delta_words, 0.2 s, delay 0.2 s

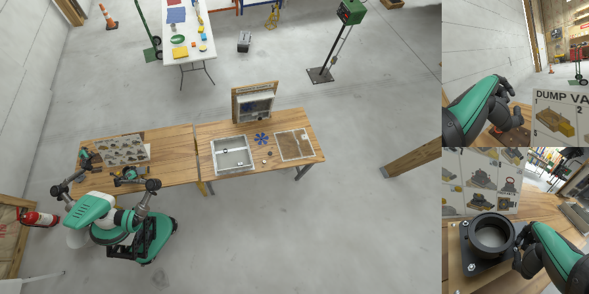R -909 1688 576, -13 98 12, 59 -2 81, 3, tips 10 34 106, 18 61 108, 6 43 74, -10 40 66, -21 39 59. L -1240 1485 748, -12 72 68, 71 54 -45, 13, tips 17 -27 106, 17 -67 108, 7 -44 74, -10 -40 66, -21 -39 60. Base. Camera 1757, -6 89 45, 100 7 0

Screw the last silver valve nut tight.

R left 7 down 1 near 9 tipaway 0 open 2t508499501i500500500m500500500r500500499l500500500 L left 4 down 1 away 1 tipaway 0 open 1t500500501i499500500m500500500r500500500l500500500 B500501502
